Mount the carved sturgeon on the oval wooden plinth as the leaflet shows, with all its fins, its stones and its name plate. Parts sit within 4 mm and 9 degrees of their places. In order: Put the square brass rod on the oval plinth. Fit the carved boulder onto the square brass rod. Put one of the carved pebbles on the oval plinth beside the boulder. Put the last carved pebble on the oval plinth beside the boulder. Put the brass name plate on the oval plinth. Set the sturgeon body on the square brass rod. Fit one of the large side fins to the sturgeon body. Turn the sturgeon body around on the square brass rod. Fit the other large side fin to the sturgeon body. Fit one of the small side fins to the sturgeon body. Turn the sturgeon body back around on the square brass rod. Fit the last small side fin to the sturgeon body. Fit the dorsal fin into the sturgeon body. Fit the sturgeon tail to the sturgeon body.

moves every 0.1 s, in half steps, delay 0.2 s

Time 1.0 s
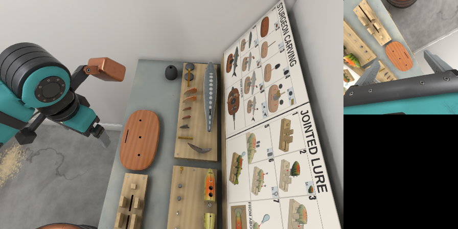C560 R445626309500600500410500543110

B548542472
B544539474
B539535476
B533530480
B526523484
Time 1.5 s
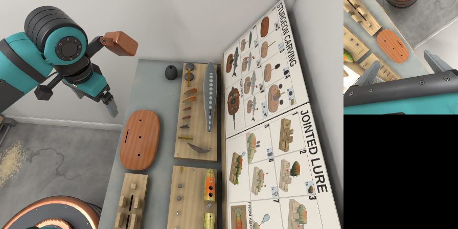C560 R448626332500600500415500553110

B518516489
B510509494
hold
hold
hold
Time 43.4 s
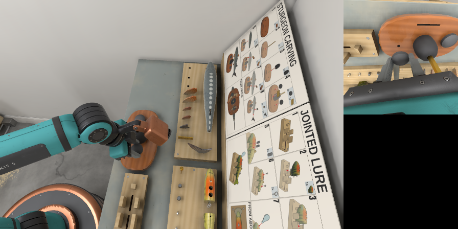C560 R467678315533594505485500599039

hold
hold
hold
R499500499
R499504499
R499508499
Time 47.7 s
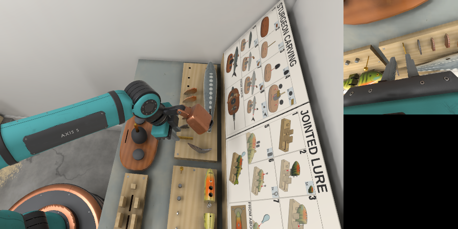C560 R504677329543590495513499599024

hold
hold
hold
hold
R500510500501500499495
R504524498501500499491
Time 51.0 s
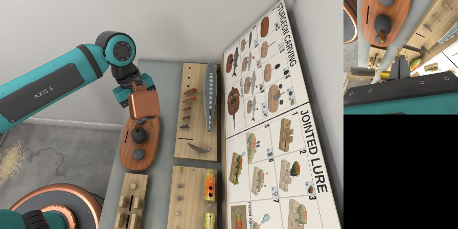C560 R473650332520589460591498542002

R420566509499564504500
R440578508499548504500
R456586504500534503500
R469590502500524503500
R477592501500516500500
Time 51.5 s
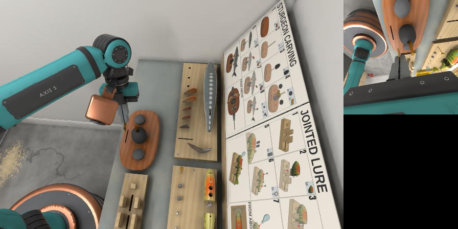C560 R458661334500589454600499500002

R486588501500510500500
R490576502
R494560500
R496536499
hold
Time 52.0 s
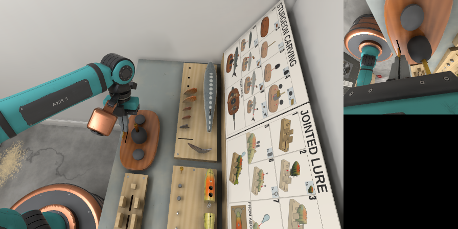C560 R454681335495589454599500490002

R499504499
hold
hold
hold
hold
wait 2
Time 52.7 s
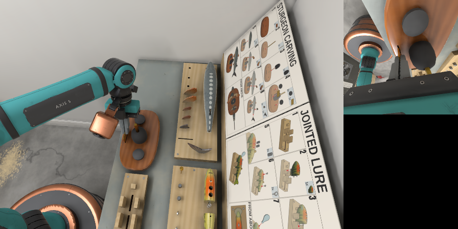C560 R454683335496589454599500490002

R499500499504502498500
R497504500511502499500
R496506502514500499500
R496508502
R497506500
R501504499
R504502498
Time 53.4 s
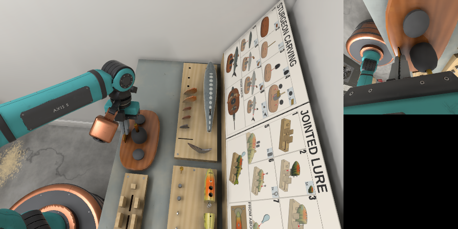C560 R454685335496592460599500490002

R505502497
R504502496501500499500
R501500493
R500500494496500499500
R498502496490500499500
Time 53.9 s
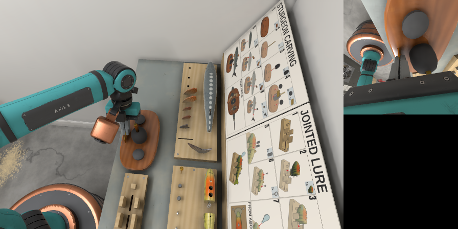C560 R454685335495592461599501489002

R499506499487500499500
R497510500
R500510500
hold
R499502499
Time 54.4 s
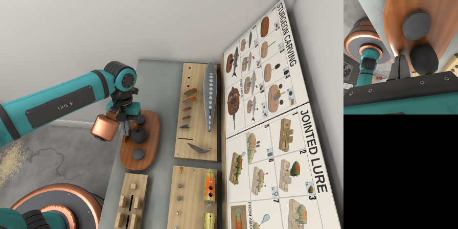C560 R454686335495589455599500489002

hold
hold
R499498499
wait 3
R499498499500500500510
hold
hold
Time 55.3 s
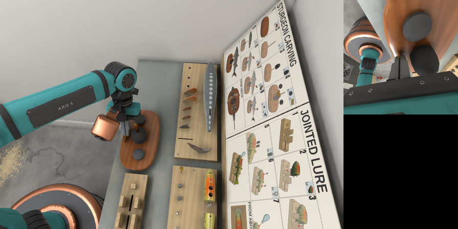C560 R454687335495589455599500489002

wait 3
R499486501
R500472506
R506456514501494501500
R515444522503486505510
R543438536508464515500
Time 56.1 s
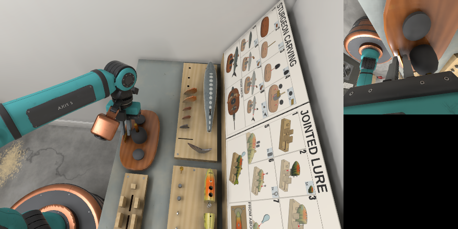C560 R454684335495589455599500489012

R572436551511440526517
R600440565516416536500
R616446572518400540509
R623452573521392543500
R623458573521388543508
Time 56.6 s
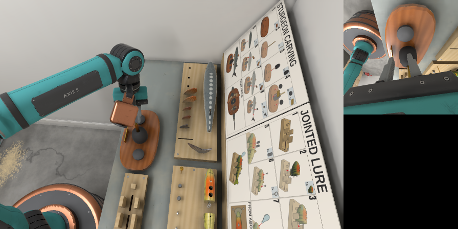C560 R464673343496591459597513519032

R621464568518386540500
R620470564519384536507
R617476559519382530500
R613480553519382527505
R607484548520382523500
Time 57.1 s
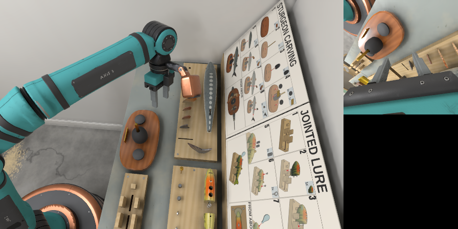C560 R492665360496595469539530587056

R603488547520382520503
R599492543521380516500
R596496540521380513504
R593500537522382512500
R591504536522382512503
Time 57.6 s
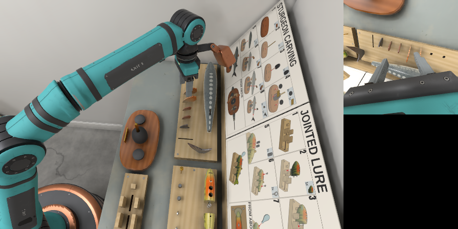C560 R512662369501598480463519591064

R588514533522386512500
R580522531520394510500
R559530524515420508500
R538532515510446504500
R516524509
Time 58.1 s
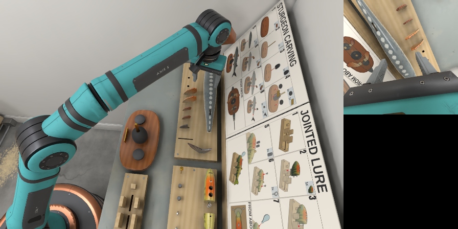C560 R533665378501600497404502527071

hold
R500502500501498501500
hold
hold
hold
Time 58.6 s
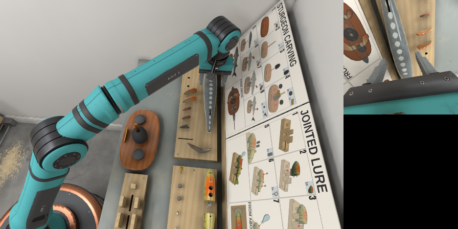C560 R536669379500600501401500511071

R497510500
R497526500500500500496
R497544500
R497554500
R497552500
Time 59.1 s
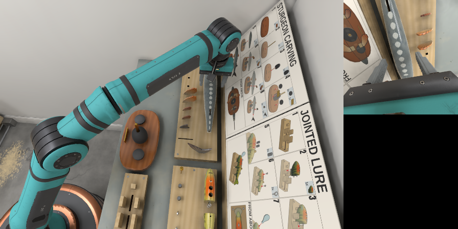C560 R536671379499600501401499511067

R497542500500500497500
R499526499
R499510499500500497497
R496502499500500500500
R497498500500500500460
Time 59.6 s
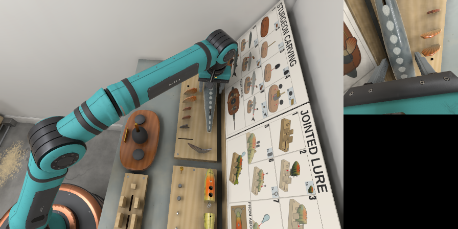C560 R536681379500600501401500511067

R497496500500500500460
R499496499500500500490
R499496499500500500490
R499496499500500500490
hold
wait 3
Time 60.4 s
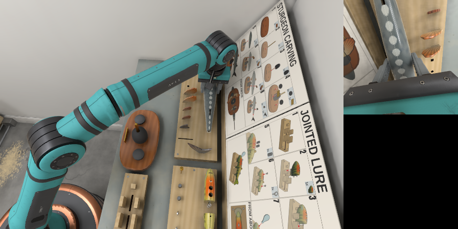C560 R536682379500600501401500511052

R499484499
R499470499
R499454499
R499446499
R497442497
R491440492
R468438479
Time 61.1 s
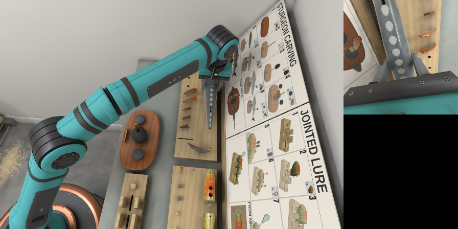C560 R536676379499600501401499511052

R441438461
R412438443
R390442428
R378450420
R371456416
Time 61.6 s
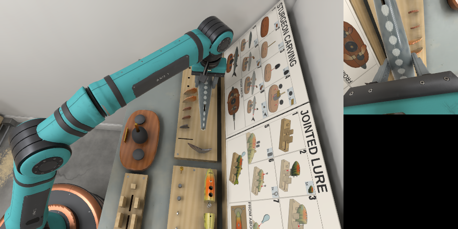C560 R524663371500600501401500511052

R369462415
R368464414
R368466414
R368468414
R368474414
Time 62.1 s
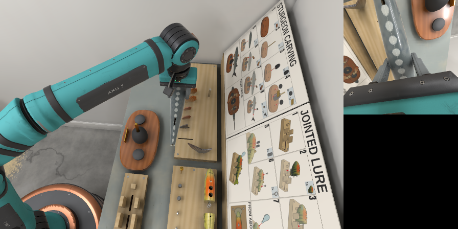C560 R501656355500600501401500511052

R369478415499502501500
R380486422
R397496432
R424506450
R450514469
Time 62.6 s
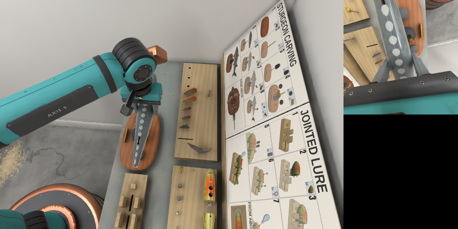C560 R473653336500600500401500511052

R474512484
hold
hold
hold
hold
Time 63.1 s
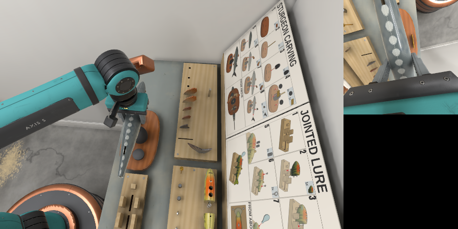C560 R467655332499600500401499511052

R497498497
R496502499500498500500
R496508499
R496510499
R499512499
R499510499
R499512499
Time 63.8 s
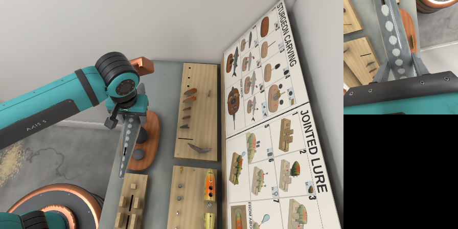C560 R467657332499600500401499510052

R497516500
R499496499
hold
hold
hold
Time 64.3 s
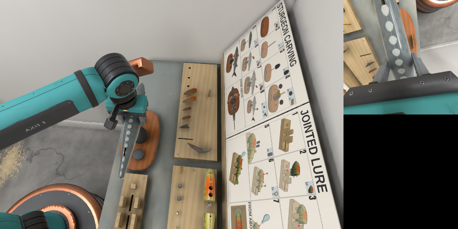C560 R467657332499600500401499510052

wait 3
R497494500
R497490500
R497488500
R499486499
R499486499
R499486499
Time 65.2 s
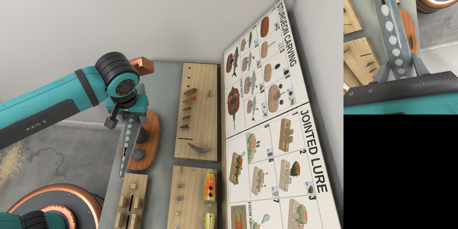C560 R467656332499600500401499511052

hold
hold
hold
hold
hold
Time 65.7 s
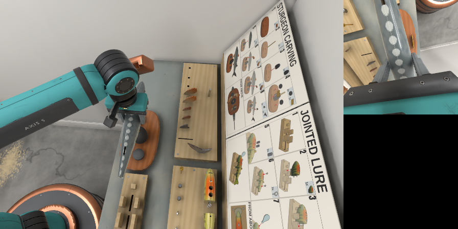C560 R467655332499600500401499511052

hold
R496496499
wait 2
R497498500499500499500
R496502502
R496506502
R497510500
R497510500
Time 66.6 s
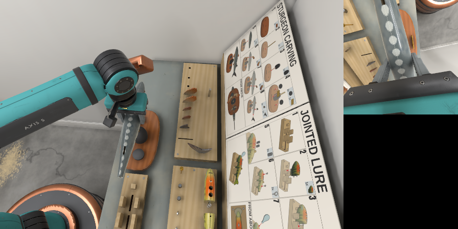C560 R466655332500600500401500511052

R499510499
R497510500
R499510499
R499514499
R499496499
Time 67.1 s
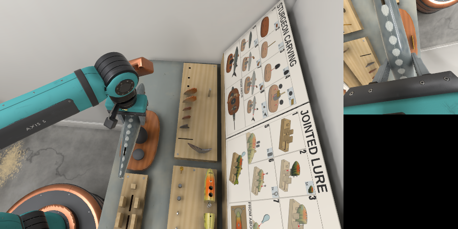C560 R466657332500600500401500511052

hold
hold
hold
hold
hold
hold
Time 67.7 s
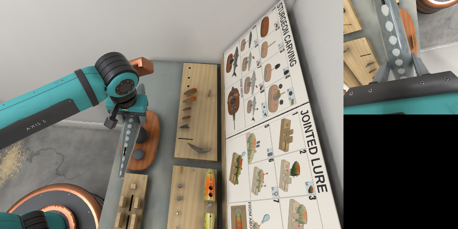C560 R466657332500600499401500511052

R497494500
R497492500
R497488500
R499486499
R499484499
R499486499
R497488500
hold
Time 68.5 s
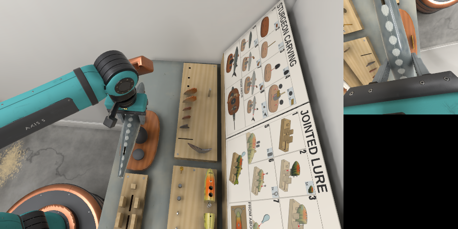C560 R466656332500600500401500511052

hold
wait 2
R499500499
R499504499
R499508499
R499508499
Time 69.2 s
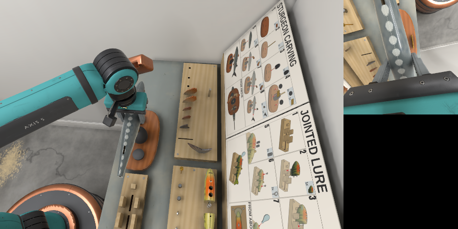C560 R466655332500600499401500511052

R499510499
R499510499
R497510497
R497510497
R497510497
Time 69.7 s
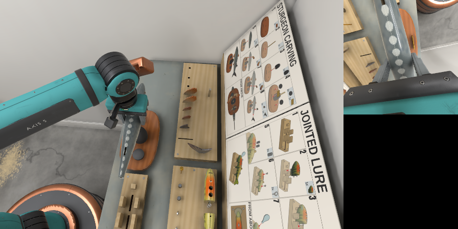C560 R467657332500600499401500511052

R499510499
R497510500
R497510500
R497510500
R499510499
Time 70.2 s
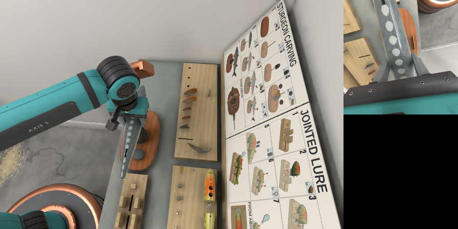C560 R467661332500600499401500511052

R499510499
R499510499
R497510500
R497510500
R497510500
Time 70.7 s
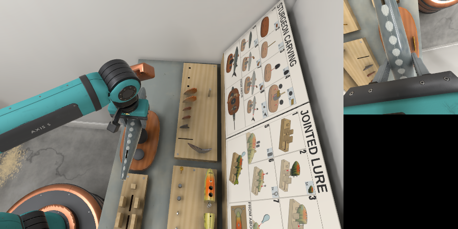C560 R467663332500600499401500511052

R497510497
hold
hold
hold
R499500499500500500520
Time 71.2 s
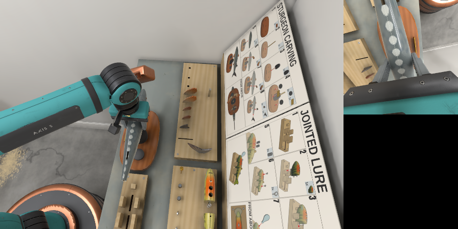C560 R467666332500600500401500510052

hold
hold
hold
R497498500
hold
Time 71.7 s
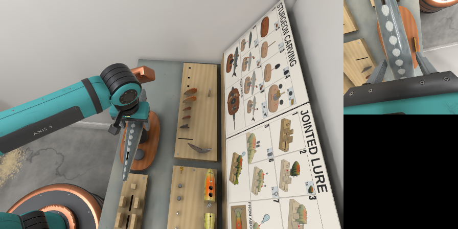C560 R467666332500600500401500510072

hold
R497486500
R497472500
R499458499
R499450499
R503444503499496499500
R511442512497490497488
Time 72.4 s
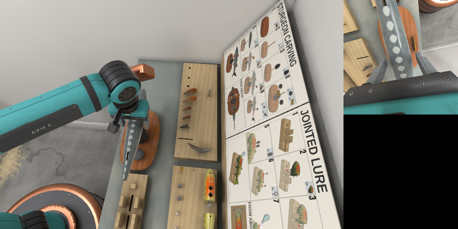C560 R467662332500600500401500510072

R533446535491470492500
R559456561485448489483
R581474586479426484500
R598492601476412481491
R604510609475404480500
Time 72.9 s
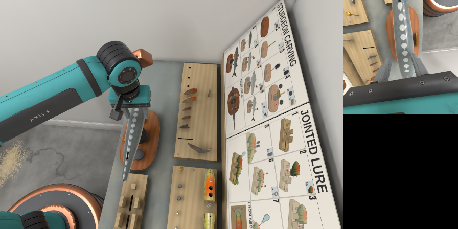C560 R471652337504600496400503496047

R604524612473400479493
R600540613473400479500
R595554612475400480496
R591564608475402480500
R585574600476406481497
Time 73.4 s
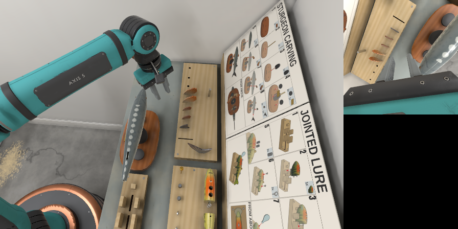C560 R492655359523596487426509434031

R573574584481420485500
R557570565487438488500
R541558542491460492500
R523546523495478493500
R510528509498490496500
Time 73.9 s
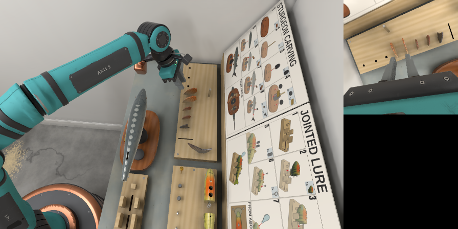C560 R510671380542591493483501401024

hold
hold
hold
hold
R500510500501500501497
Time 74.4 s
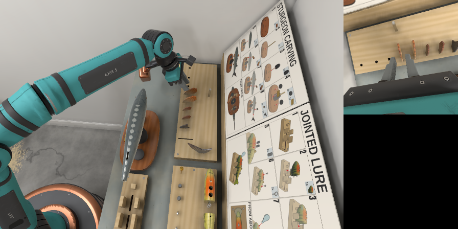C560 R513676382544590495490499401024

R503524500501500501494
R507540498
R507548498
R505546497
R505538497500498500500
R503522497
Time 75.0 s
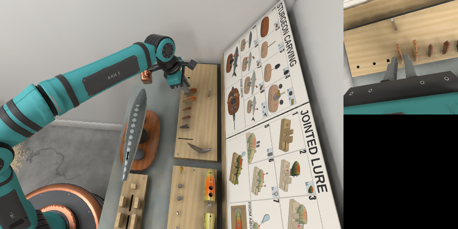C560 R514682382543590495490500401018

R501510499500500500497
R499502499500500500497
R497498500500500500485
hold
hold
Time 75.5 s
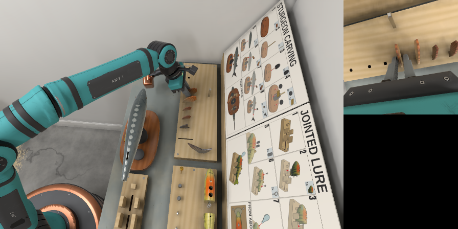C560 R515687382543590496490500400015

hold
R499484499
R499468499
R493448496503504497500
R485434492507508493500
R465418485513520482500
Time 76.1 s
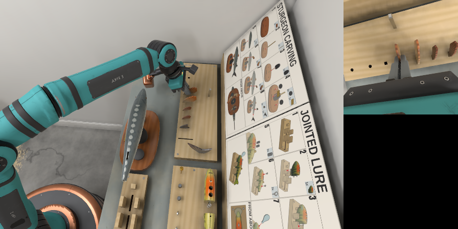C560 R515685382543590496490500400003

R445406478524530470500
R420396466533544457500
R403392459540552450500
R394396453544556445500
R388406451545558444500
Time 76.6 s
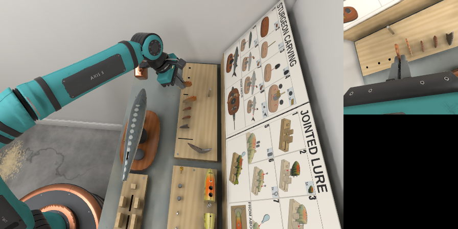C560 R506667377558581498472518406003

R385420448545560441500
R382436446545562441500
R381456444545562441500
R378476442545562441500
R373500440542562441500
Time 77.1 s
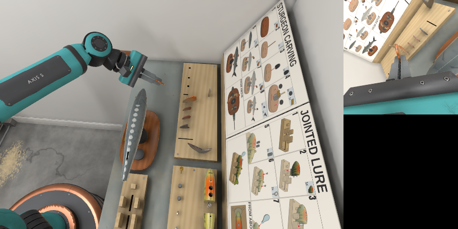C560 R485651368582557490453556431003

R371522438541562443500
R373544438539564441500
R383558436538564443500
R419566438535558448500
R460564443530550457500
